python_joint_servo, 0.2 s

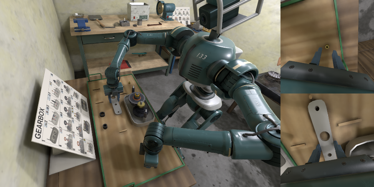R joints 89 27 -108 83 -88 72 -35, 513 -127 28, 0 0 -100, -100 -1 0, 42. L joints 106 56 -121 99 -84 71 13, 466 309 74, 0 0 -100, 45 89 0, 34. Torso joints 362. Base. Camera 622 505 676, -31 -67 -68, -93 36 7
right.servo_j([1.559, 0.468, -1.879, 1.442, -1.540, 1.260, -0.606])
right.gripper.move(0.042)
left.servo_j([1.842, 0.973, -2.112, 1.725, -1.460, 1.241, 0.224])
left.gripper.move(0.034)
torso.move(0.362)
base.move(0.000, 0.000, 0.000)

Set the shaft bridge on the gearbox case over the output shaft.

right.servo_j([1.612, 0.484, -1.852, 1.479, -1.510, 1.313, -0.595])
right.gripper.move(0.032)
left.servo_j([1.843, 0.973, -2.112, 1.726, -1.461, 1.241, 0.225])
